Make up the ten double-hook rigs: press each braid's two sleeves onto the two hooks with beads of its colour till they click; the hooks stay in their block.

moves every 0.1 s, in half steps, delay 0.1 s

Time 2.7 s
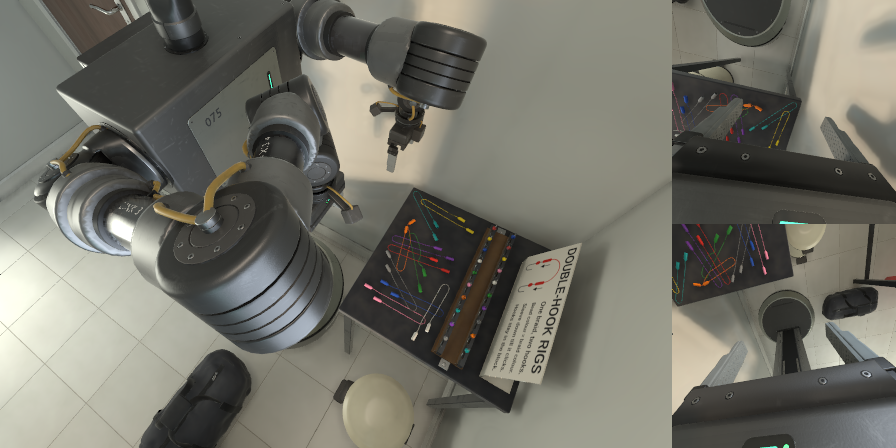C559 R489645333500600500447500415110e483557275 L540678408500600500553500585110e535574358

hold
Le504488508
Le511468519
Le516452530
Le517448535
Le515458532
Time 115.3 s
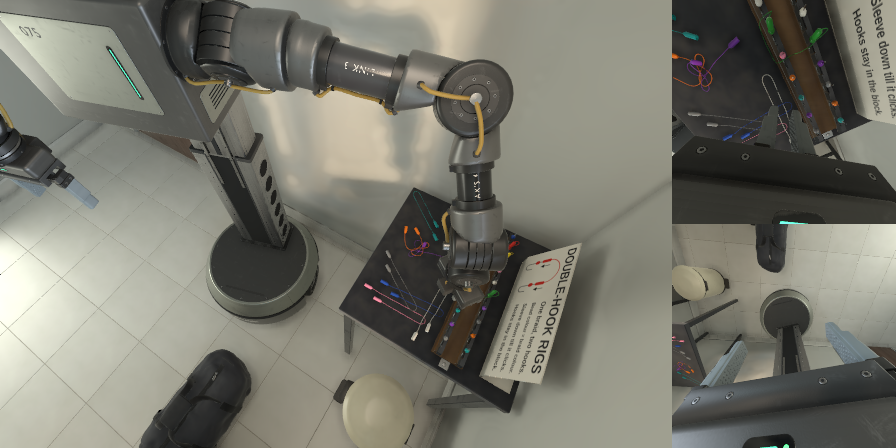C559 R367628340500600500403500525110e310539328 L567699315514599505535500406018e547583351

L454506465486472529500
L455508463487472527500
L459510461484472528500
L460514459482472527500
L465514462481472526500
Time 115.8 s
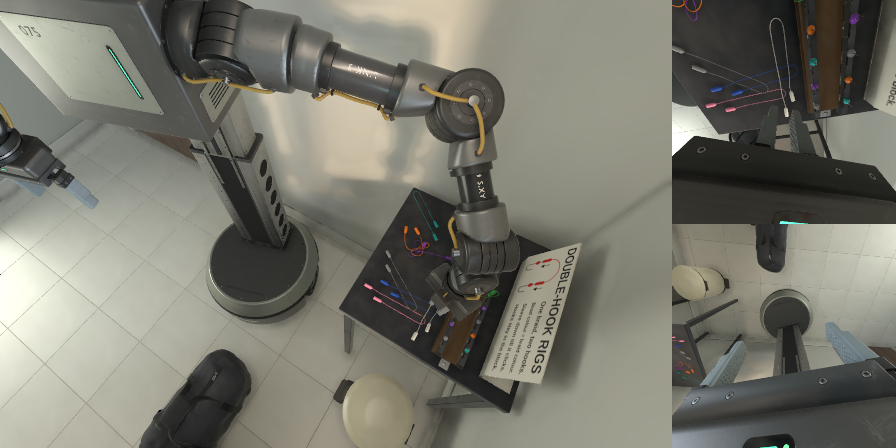C559 R367628340500600500403500525110e310539328 L556700306490599494556500417018e547591356

L467514463480472523500
L470516466480472523500
L475518469478472522500
L481518475477474521500
L486518481480480516500
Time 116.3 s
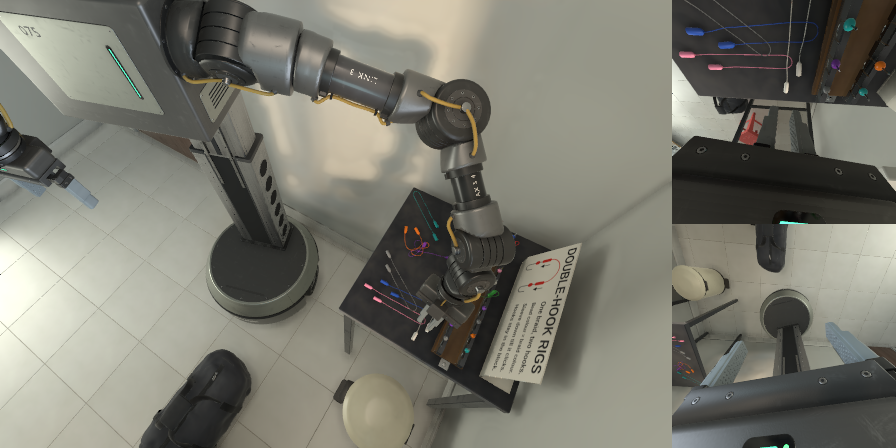C559 R367628340500600500403500525110e310539328 L549704298476593473574500433018e547601362

L492518487488486511500
L492516490494492506500
hold
L498502499498498499500
hold
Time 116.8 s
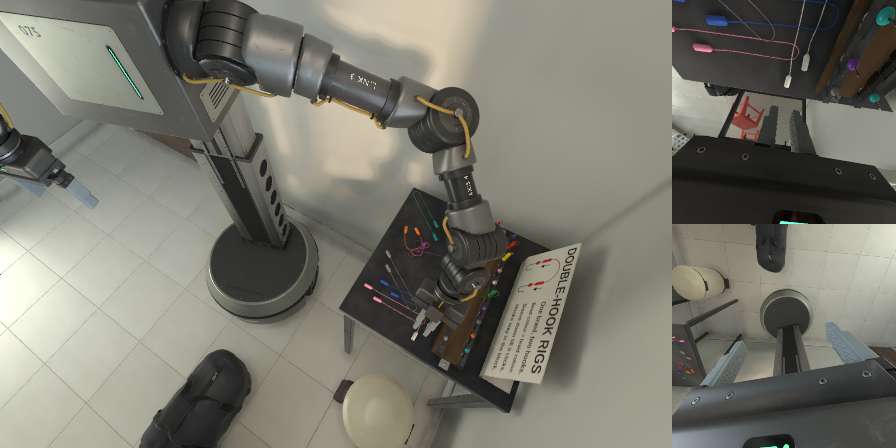C559 R367628340500600500403500525110e310539328 L547708295472589464580500439018e546608367

hold
hold
hold
hold
L498516499
L498532499
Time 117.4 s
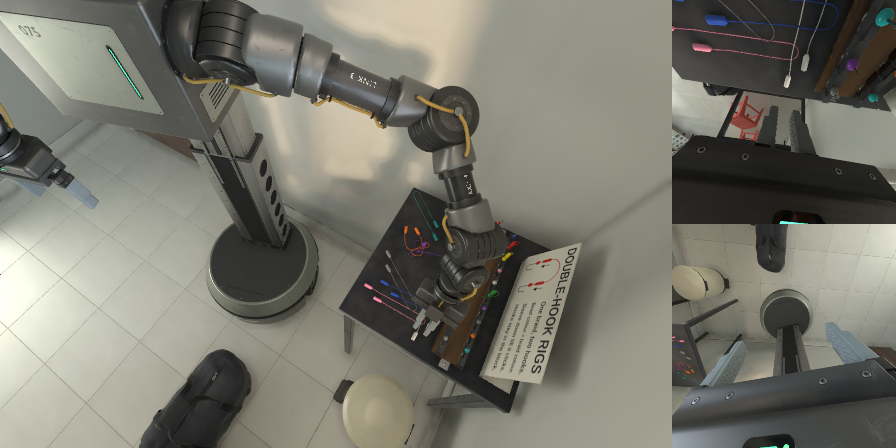C559 R367628340500600500403500525110e310539328 L547708295473589464580500440018e546608367

L500548500500498500500
L501554498
L500556500502498501500
L498550499500498500500
L500540500500498500500
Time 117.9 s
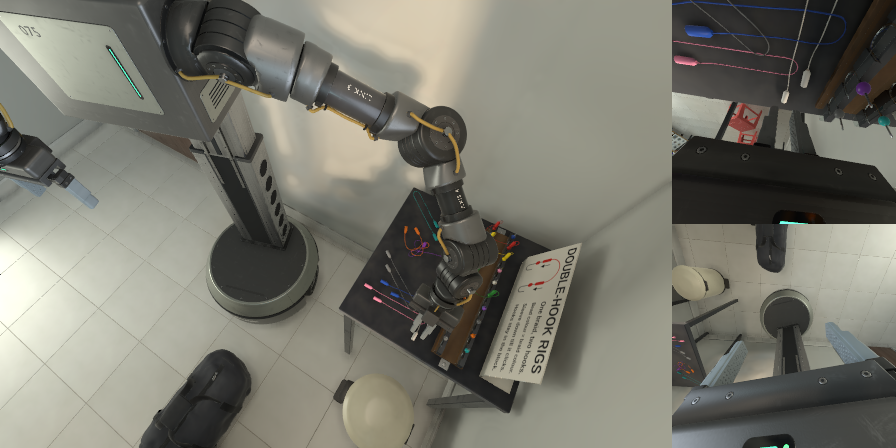C559 R367628340500600500403500525110e310539328 L547719295473589464580500441018e541617364

L500532500
L500520500
L500512500
hold
hold
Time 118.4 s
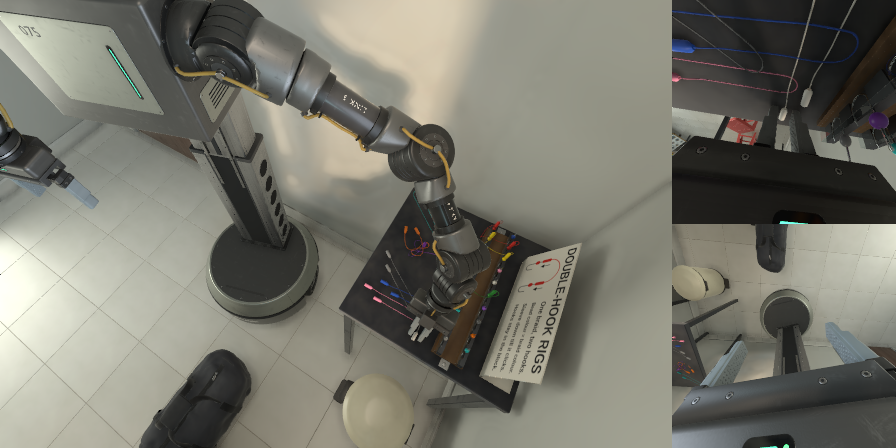C559 R367628340500600500403500525110e310539328 L547726295473589463581500441018e538623360

L500500500500500500488
hold
hold
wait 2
L500502500500500500497
hold
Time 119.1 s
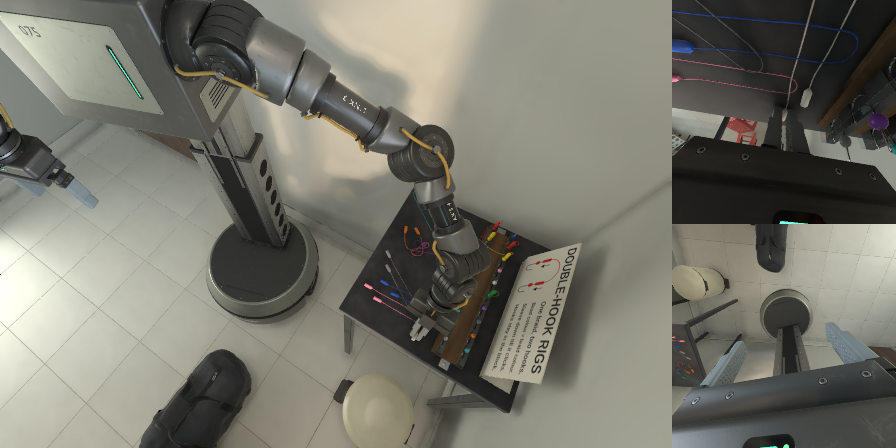C559 R367628340500600500403500525110e310539328 L547726295473589463581501441007e538623360

Le503494499
Le507486497
Le509480494
hold
L499490502e512474496
L499472502503502499500
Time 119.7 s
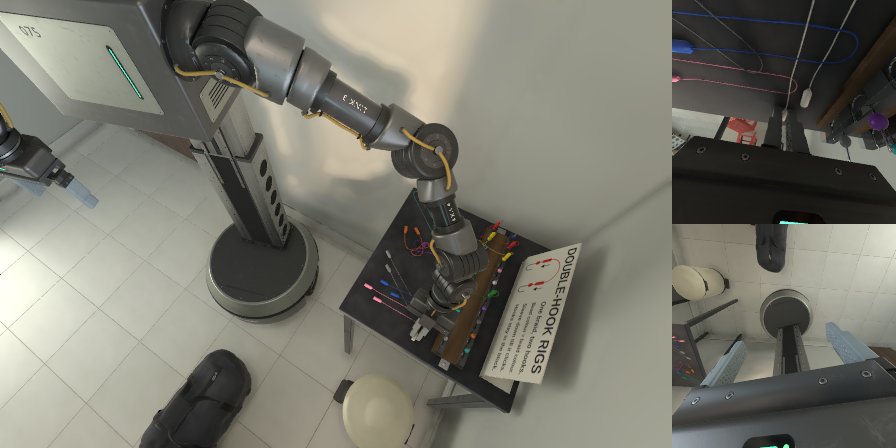C559 R367628340500600500403500525110e310539328 L547726295473589463581500441007e539620359

L501450503506508494500
L501434506512516489500
L502422508518522483500
L502416511522524481500
L501412513523526479500
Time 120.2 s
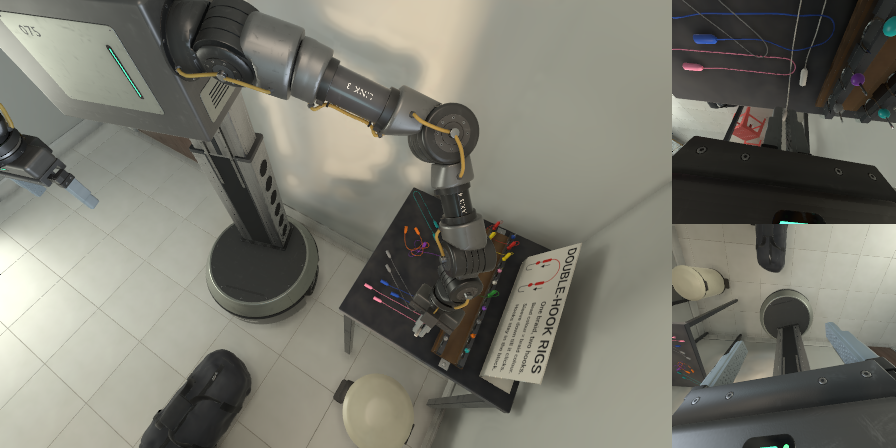C559 R367628340500600500403500525110e310539328 L547714296476593472575500434007e545606358

L503410517522526478500
L505408518519528479500
L506408521520528477500
L505406522518528476500
L503406521517526475500e490404479
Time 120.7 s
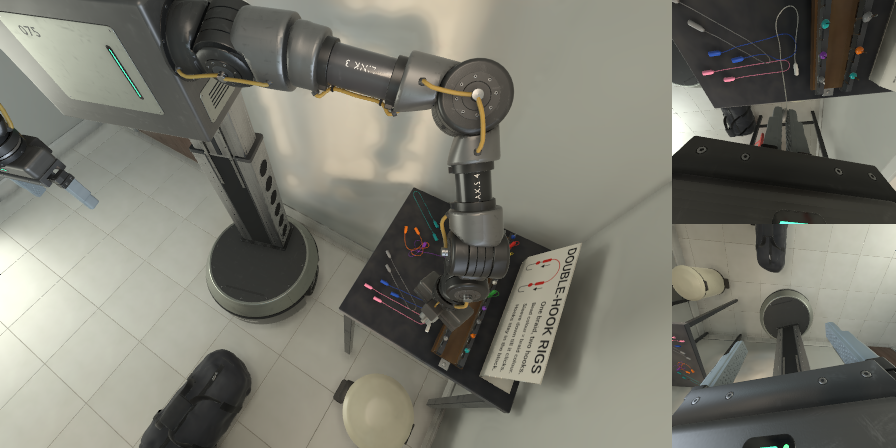C559 R367628340500600500403500525110e310539328 L548693299490599492559500419007e547582351

L506404521515526474500e487404484
L504404519515526474500e483410486
L505404518515526474500e476408482
L502404518512526474500
L503404514510526473500
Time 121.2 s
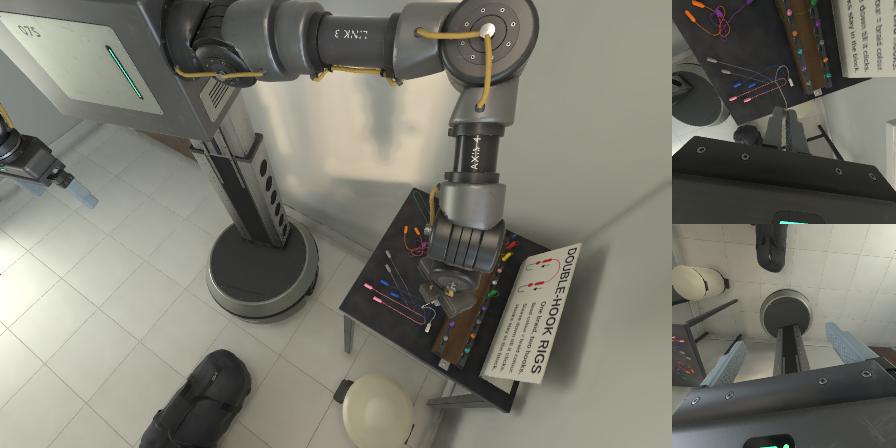C559 R367628340500600500403500525110e310539328 L549670304512599504540499408007e543558346

L503402514509526472500
L502410511508524474500
L502420508507522476500
L502438504505516482500
L502454501504512486500
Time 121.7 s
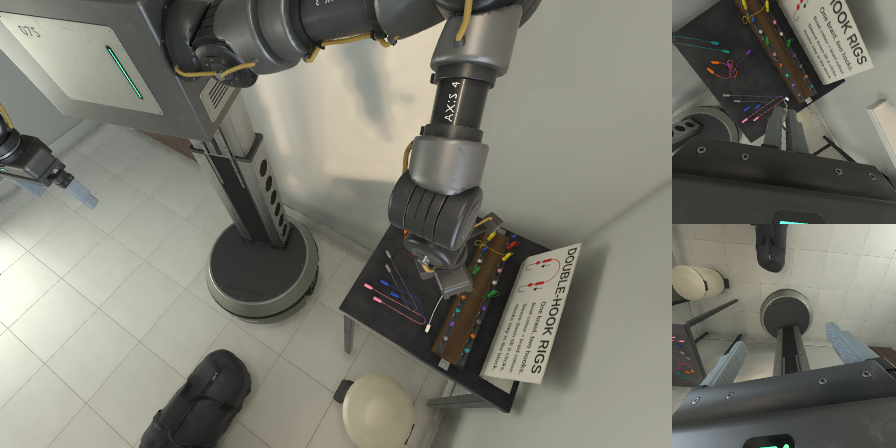C559 R367628340500600500403500525110e310539328 L550648307534594506520499402007e535538344

L495464504503508492500
L486466510
L478466514
L475466517
L475466517
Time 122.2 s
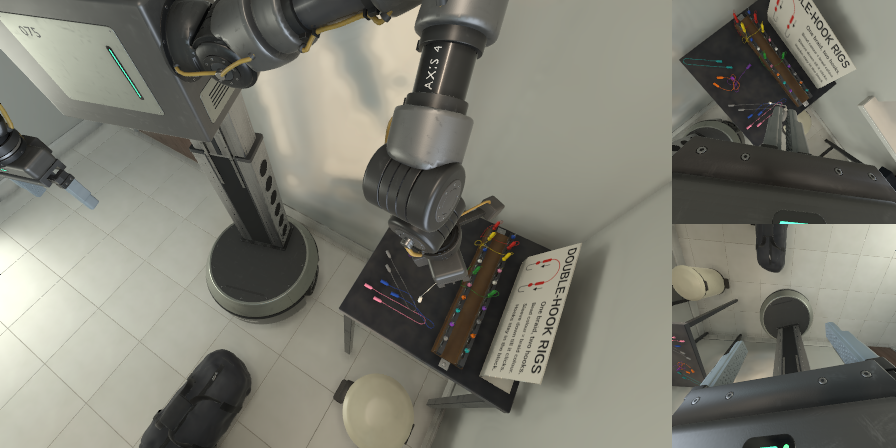C559 R367628340500600500403500525110e310539328 L548638308541591505514500401007e531530346

L476466515
L480472513
hold
hold
hold
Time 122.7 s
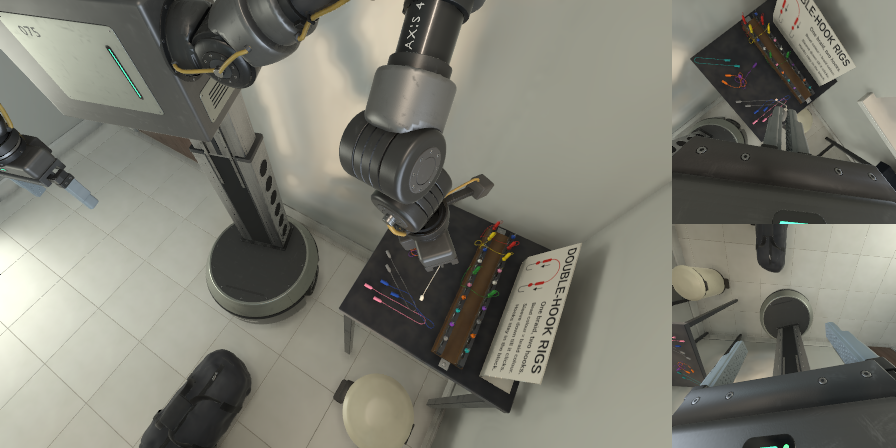C559 R367628340500600500403500525110e310539328 L543631312541591505514500401007e529524349

hold
hold
hold
hold
hold
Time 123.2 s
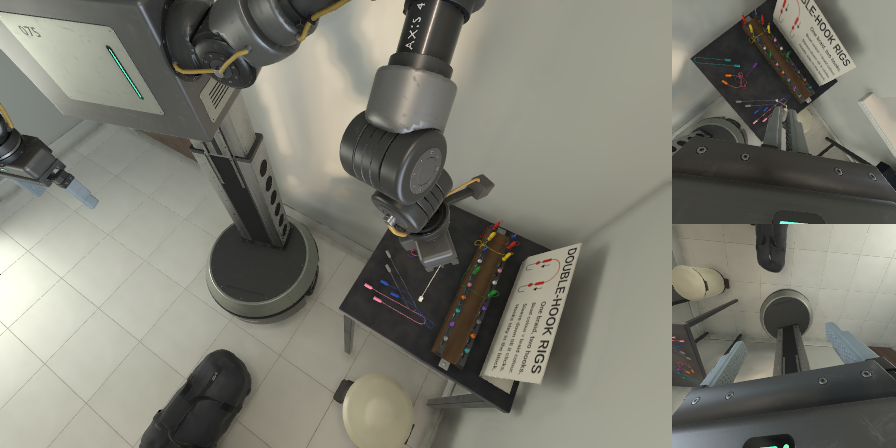C559 R367628340500600500403500525110e310539328 L543631312541591506514500401007e529524349

hold
hold
hold
hold
hold
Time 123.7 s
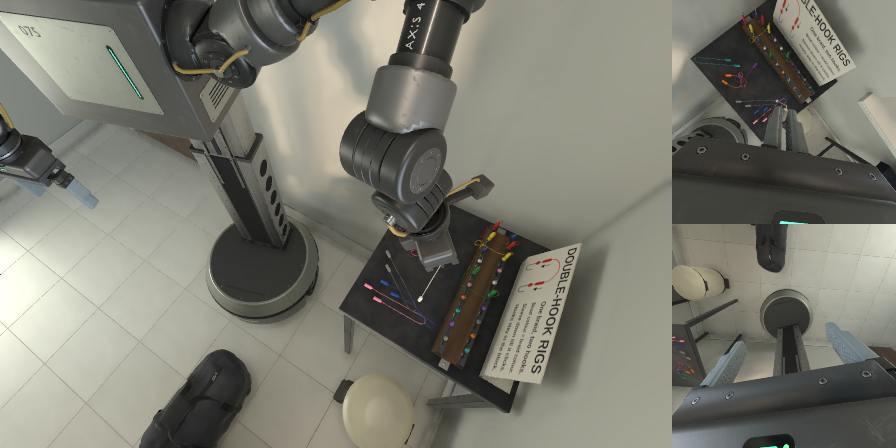C559 R367628340500600500403500525110e310539328 L543631312541591506514500401007e529524349

hold
hold
hold
hold
hold
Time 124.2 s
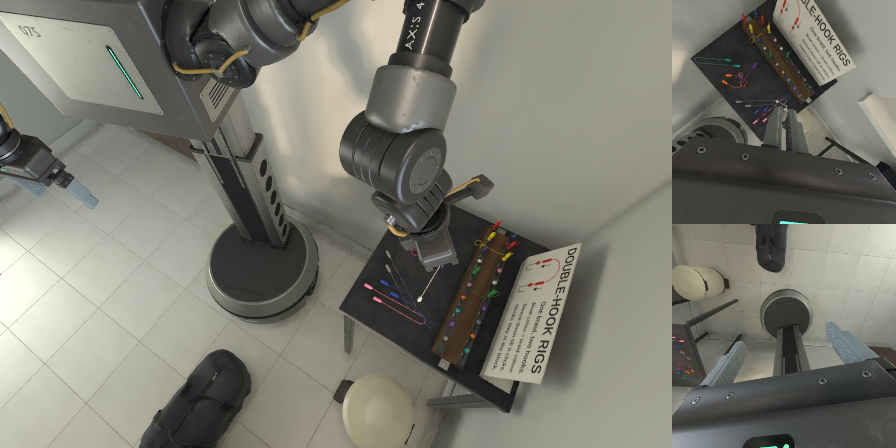C559 R367628340500600500403500525110e310539328 L543631312541591506514500401007e529524349

hold
hold
hold
hold
hold
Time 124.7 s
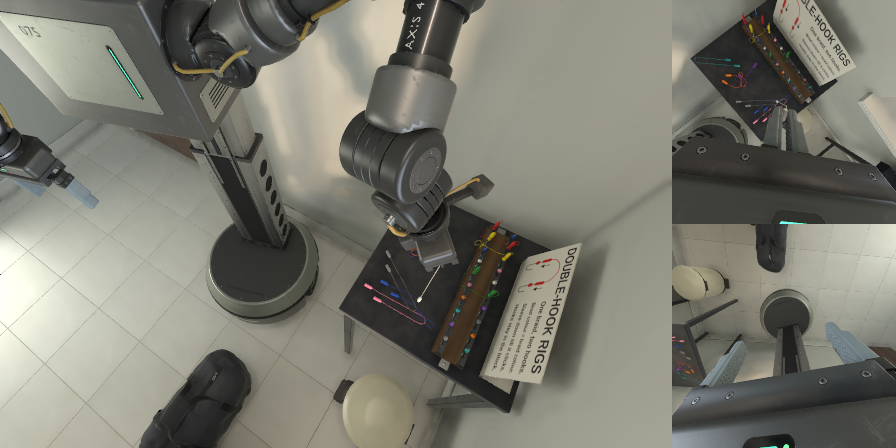C559 R367628340500600500403500525110e310539328 L543631312541591506514500401007e529524349

L512508522e504498512
L523516544e513502530
L532522560
L532522560
L533522558
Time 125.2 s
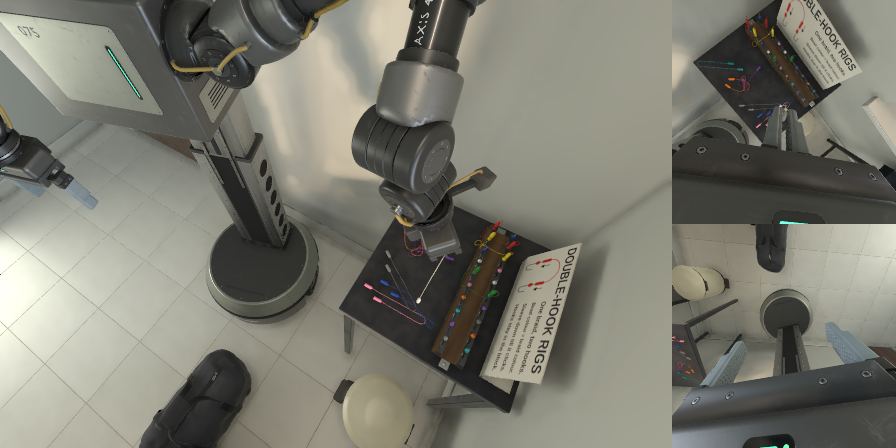C559 R367628340500600500403500525110e310539328 L547634318541591506514500401007e531525354

L532522557
L532522557
L531522559
L532522560
L530524556
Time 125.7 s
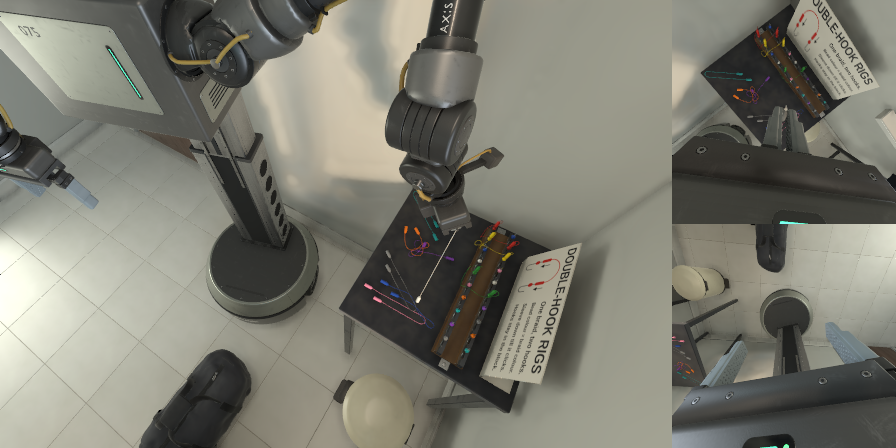C559 R367628340500600500403500525110e310539328 L555639332541591505514500401007e535527364

L521536538
L511552517
L508570498
L514582493
L524594489
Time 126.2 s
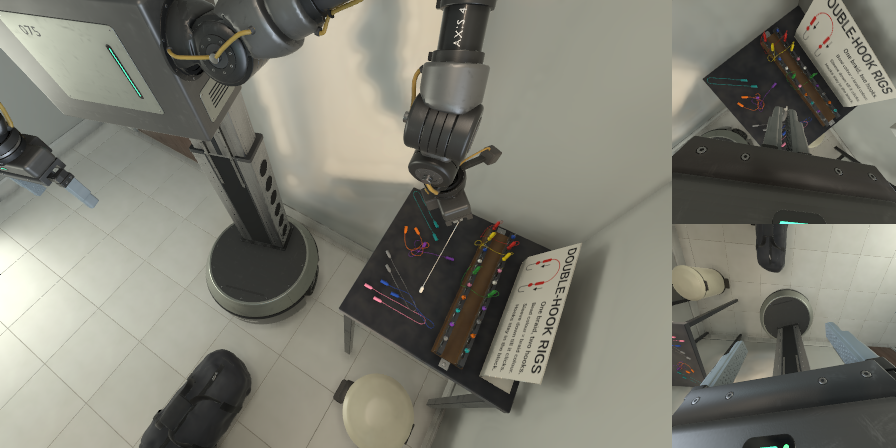C559 R367628340500600500403500525110e310539328 L559650340541591506514500401007e539533367

L537604488
L549604487
L559600484499500497500
L562586479500502486500
L560578478503504473500
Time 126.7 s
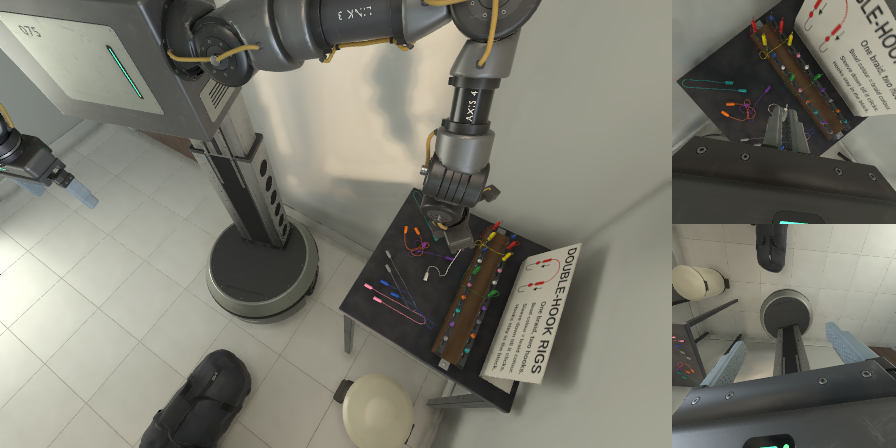C559 R367628340500600500403500525110e310539328 L569674337541591506514500401007e546554360

L560566478504506462500
L562558479504506457500
L562552479504506457500
L561548480504506457500
L560542482503506456500
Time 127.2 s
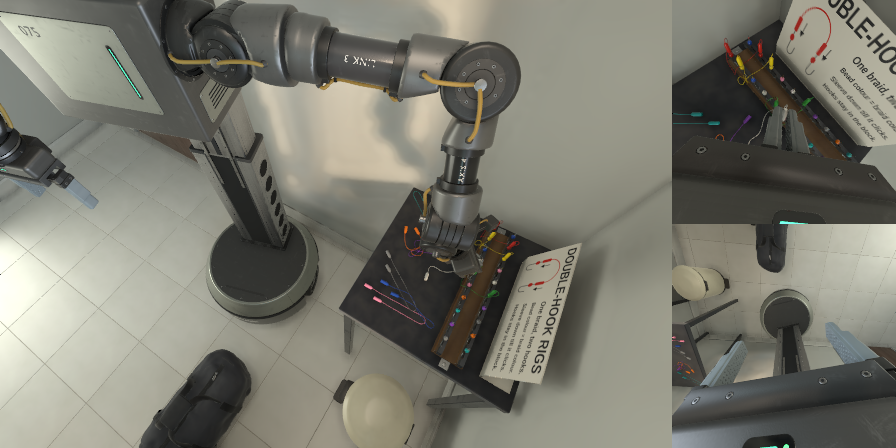C559 R367628340500600500403500525110e310539328 L584690331564576507510500400007e548580353

L559538484504506455500
L557536487503506456500
L552532491501506462500
L544528495500504474500
L537522498500502486500
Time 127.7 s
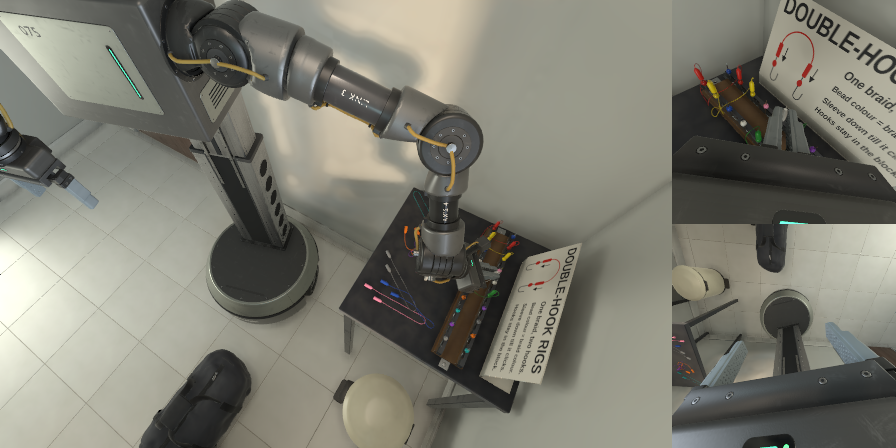C559 R367628340500600500403500525110e310539328 L598700328586551505505500400007e543604350

L523512498
hold
hold
hold
hold
hold
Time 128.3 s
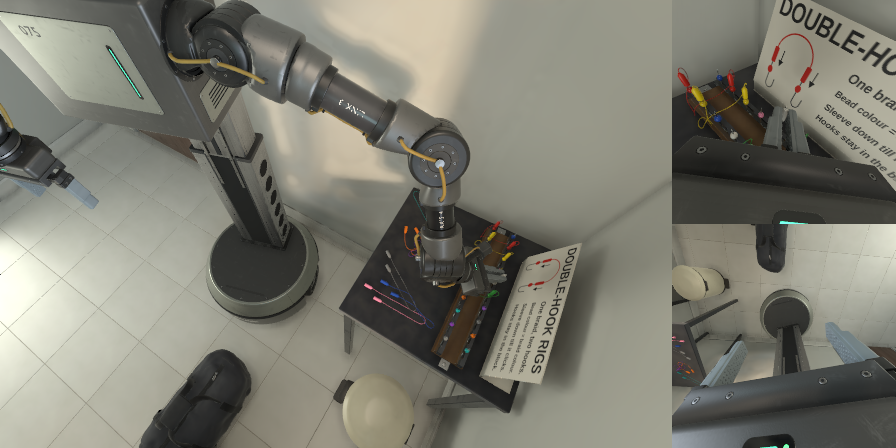C559 R367628340500600500403500525110e310539328 L603703328589545504505500400007e541610350

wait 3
L502502501
L501508503
L501512503
L498514503
L501512503
L499512502
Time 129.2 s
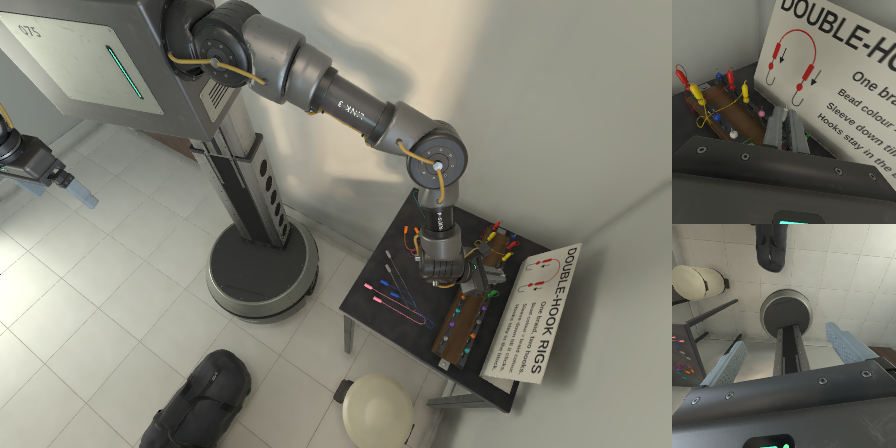C559 R367628340500600500403500525110e310539328 L603705328589545504505500400007e540611350

L500512500
L498512499
L500512500
L500512500
L500514500
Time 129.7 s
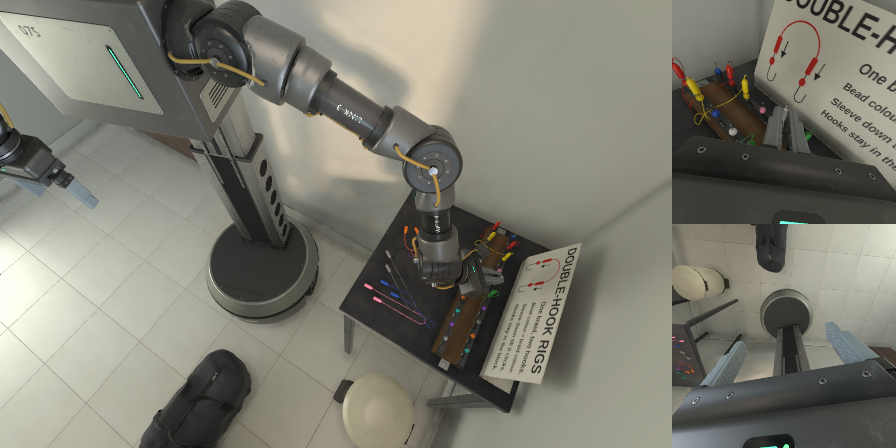C559 R367628340500600500403500525110e310539328 L603708328589545504505500400007e539614350

L498516499
L498518499
L498522499
L498522499
L498516499
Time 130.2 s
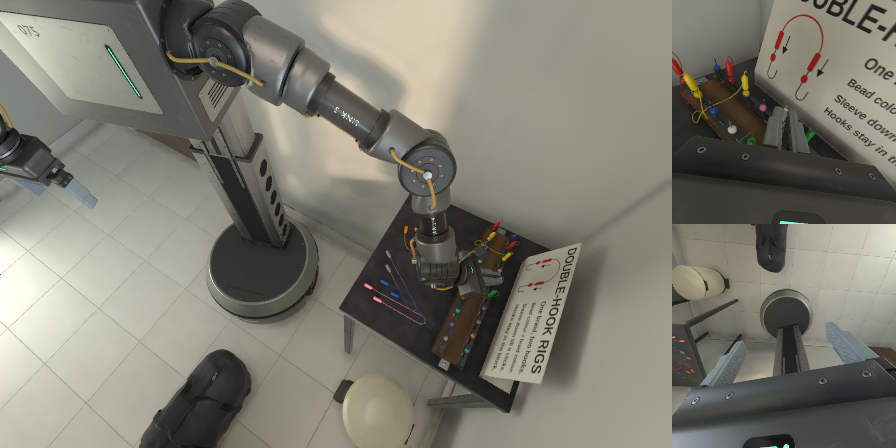C559 R367628340500600500403500525110e310539328 L603710328590544504505500400007e538617350

hold
L497508498
L497504498
L497498498
L497496498
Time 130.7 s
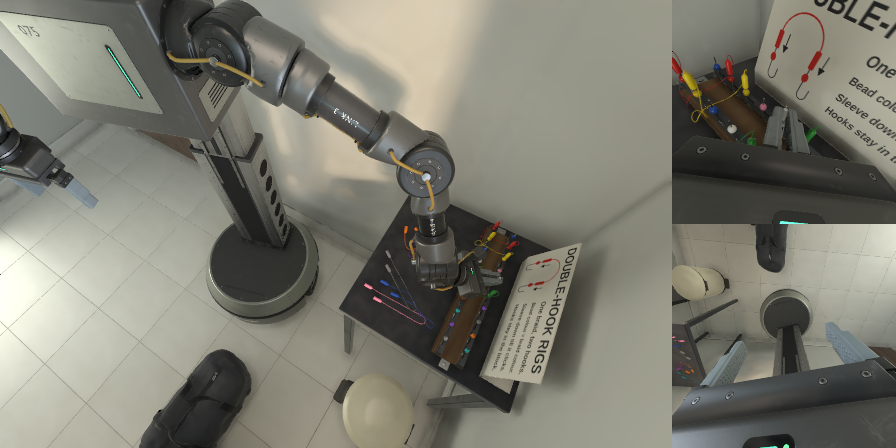C559 R367628340500600500403500525110e310539328 L603711328590544504505500400007e537617350

hold
hold
hold
hold
hold
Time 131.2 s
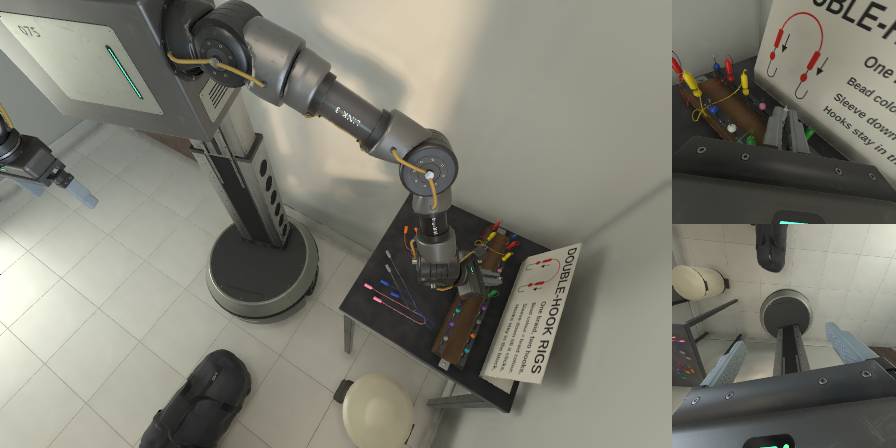C559 R367628340500600500403500525110e310539328 L603710328589545504505500400007e538616350

L502500501500500500511
hold
hold
hold
L497498501
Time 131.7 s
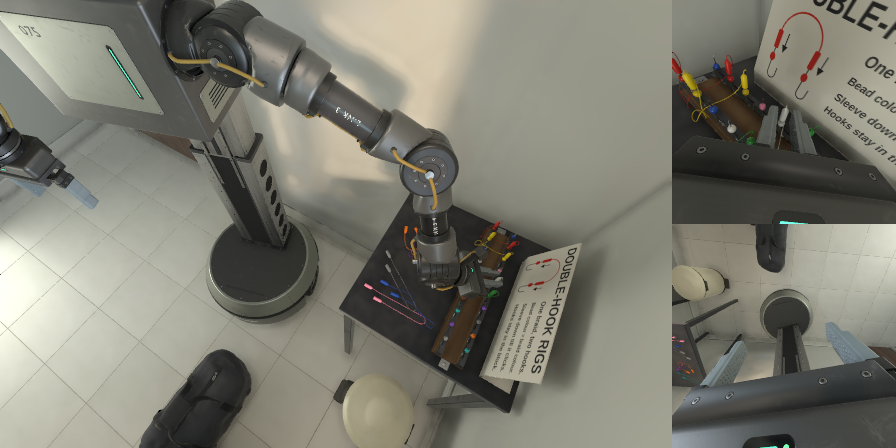C559 R367628340500600500403500525110e310539328 L603710328589545504505500400018e538616350

L486488500500500507500
L472476498498500513500
L458464498499498523500
L442458500499496531500
L431456500497496537500
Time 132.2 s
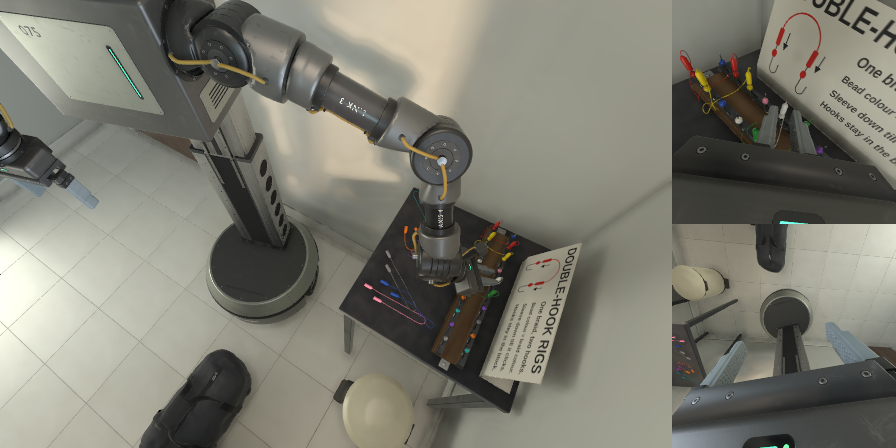C559 R367628340500600500403500525110e310539328 L597706328584554504505500400018e541609351

L422458501497496541500
L417462505498496542500
L415466509498496542500
L411472511497496541500
L412474514496496543500
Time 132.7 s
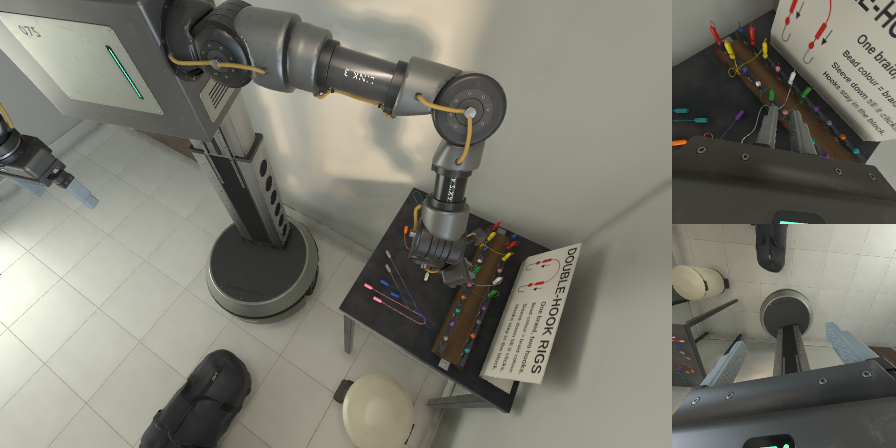C559 R367628340500600500403500525110e310539328 L578696329562578505508500400018e547587352

L412482516496494543500
L419486518496494543500
L424496517496496543500
L431500517496496543500
L444508516495496540500
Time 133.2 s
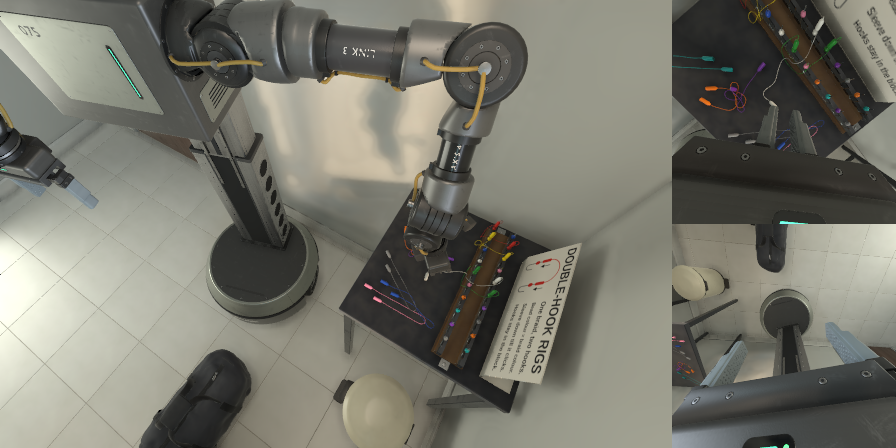C559 R367628340500600500403500525110e310539328 L559693333532595503512499401018e548571354

L458512513495496537500
L473516508496498528500
L485516504498500518500
L492512502499500509500
hold
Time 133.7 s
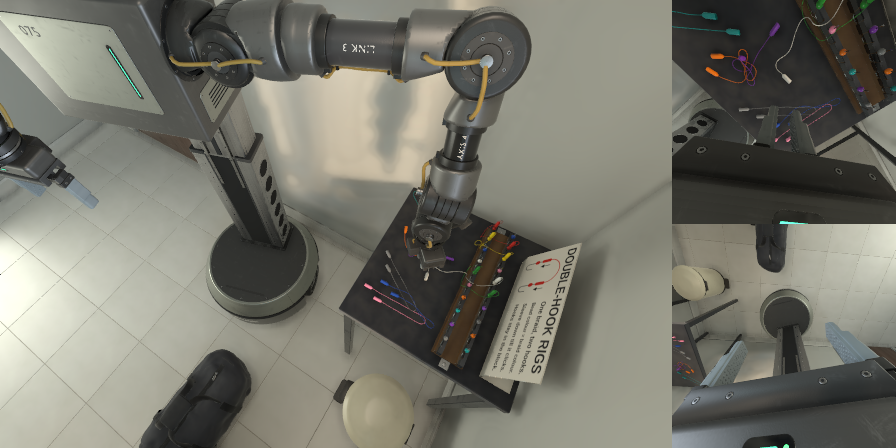C559 R367628340500600500403500525110e310539328 L551696335510600501514500401018e548568355

hold
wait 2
L503504499499494504500
L506508502500486507500
L509512501498476511500
L511512502497468512500
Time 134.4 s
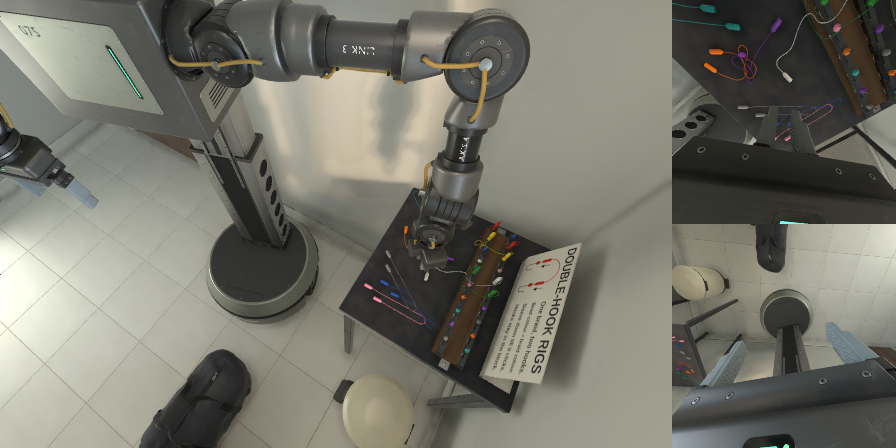C559 R367628340500600500403500525110e310539328 L551697335506600501518500402018e548569355

L510512499495462516500
L511514502495460516500
L511514502492460516500
L511514502492460516500
L512514501490460515500
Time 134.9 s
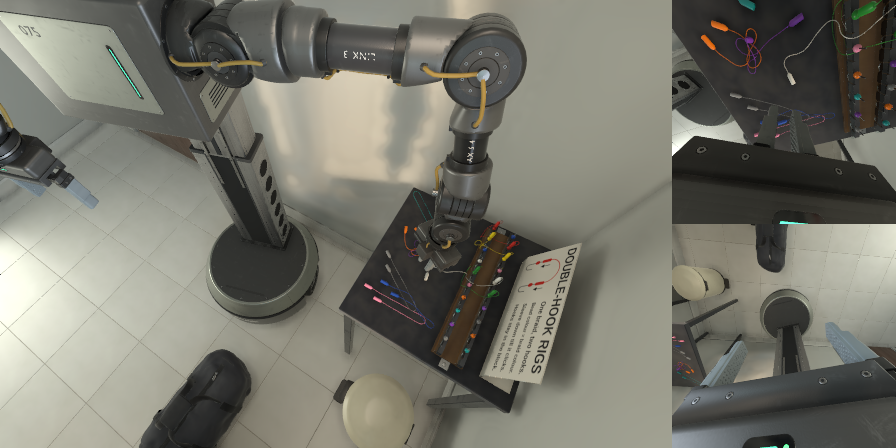C559 R367628340500600500403500525110e310539328 L554701335495600497547500412018e548571356

L512514501491462513500
L512514501490462512500
L512514501488460511500
L511514502485460512500
L511514502486460510500
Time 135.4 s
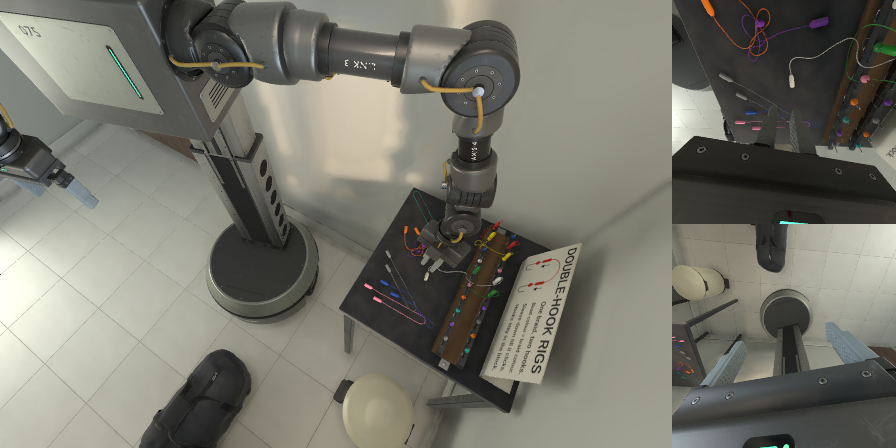C559 R367628340500600500403500525110e310539328 L557704335486598485573500432018e549575357

L511514502486462510500
L509512501487466508500
L511510502489474505500
L507510500493482503500
L506508502494490501500
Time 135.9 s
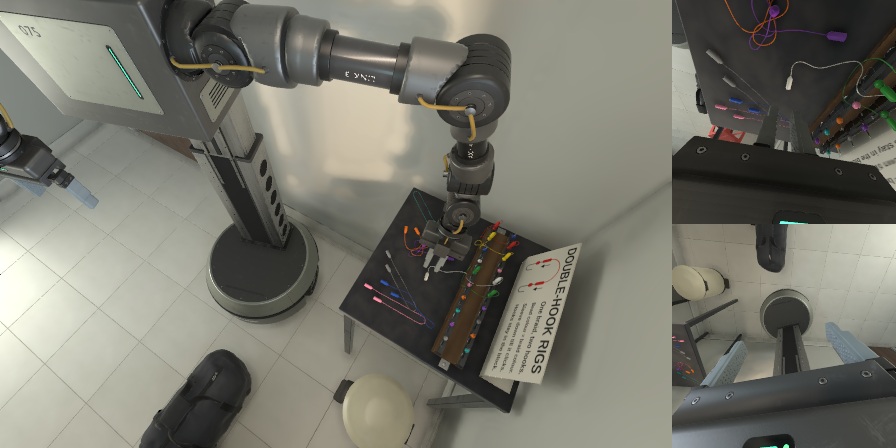C559 R367628340500600500403500525110e310539328 L559707336485595471590500456018e549581357

L503504499497496501500
L500500500
hold
hold
hold
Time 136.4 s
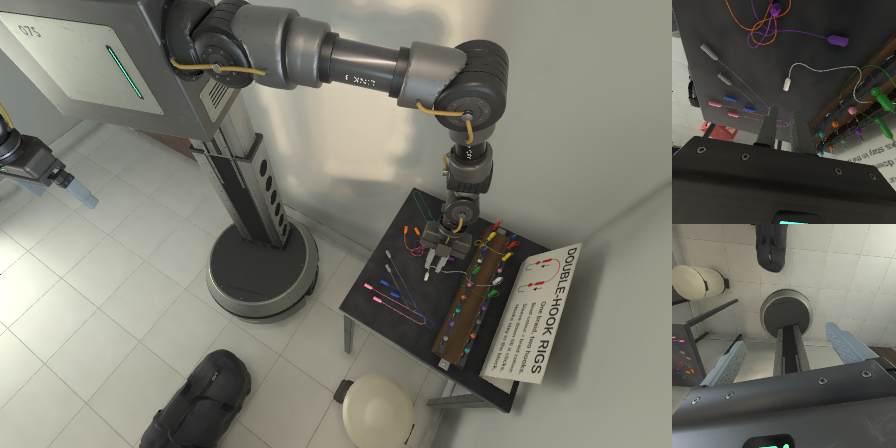C559 R367628340500600500403500525110e310539328 L560708336486594468592500460018e549583358

L500516500
L500532500
L500548500
L500552500501498498500
L500554500
L500550500
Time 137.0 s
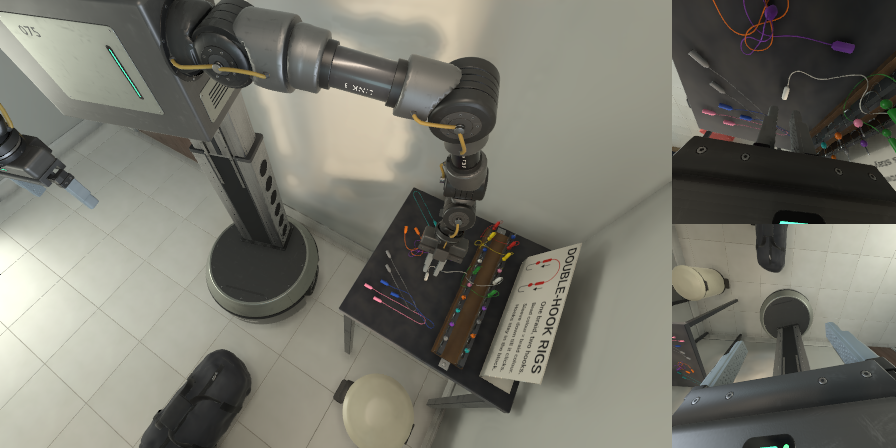C559 R367628340500600500403500525110e310539328 L560716336486594468592500460018e548591358

L500540500
L500532500
L499520502
L499512502
L500504500
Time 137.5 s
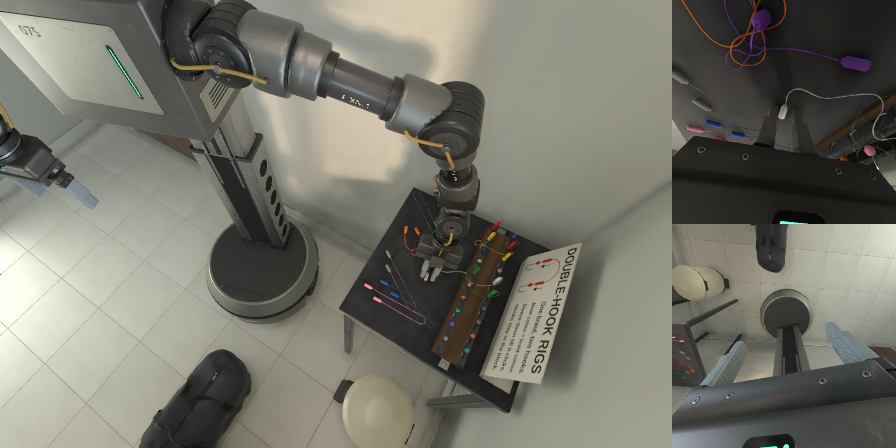C559 R367628340500600500403500525110e310539328 L560726336487594469592500461018e546601358

hold
hold
hold
L500502500500500500488
hold
hold
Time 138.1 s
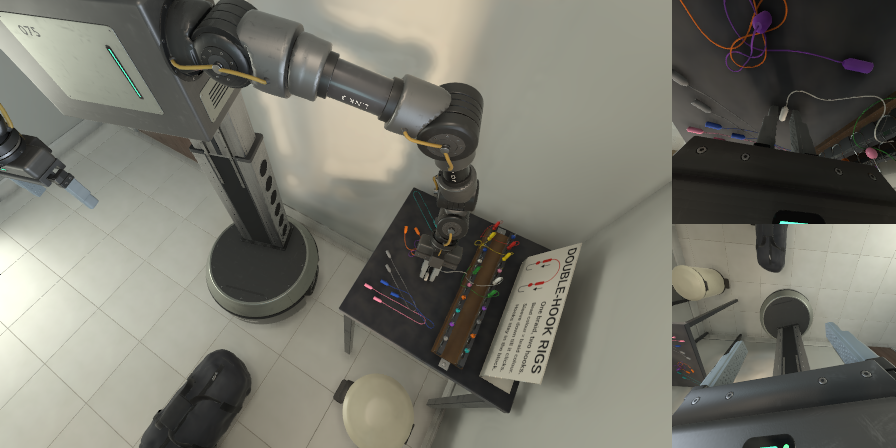C559 R367628340500600500403500525110e310539328 L560726336487594469592500461010e546601358

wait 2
L501502498500500500497
L501492498
L502474501503502499500
L503462502508510496500
L503458502514518493500
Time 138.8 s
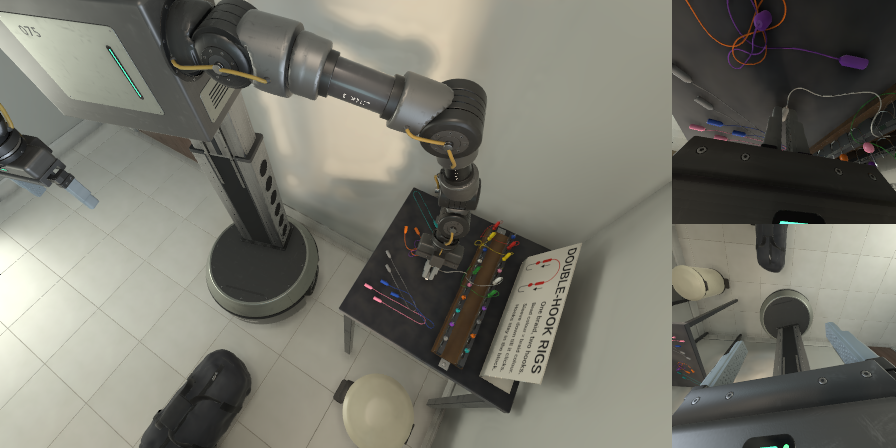C559 R367628340500600500403500525110e310539328 L560723336487594470592500460008e547599358

L503462502519526489500
L506462506523530487500
L506464509524532485500
L511466509525532483500
L512468510524532482500
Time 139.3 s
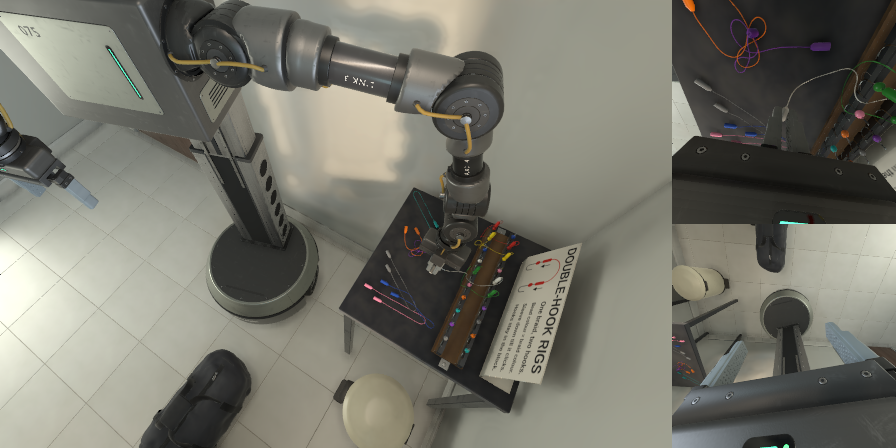C559 R367628340500600500403500525110e310539328 L562714337493599489580499440008e548586356

L514470512523532479500
L514472512522532478500
L515476510522532478500
L518478512520532477500
L518480512518530476500
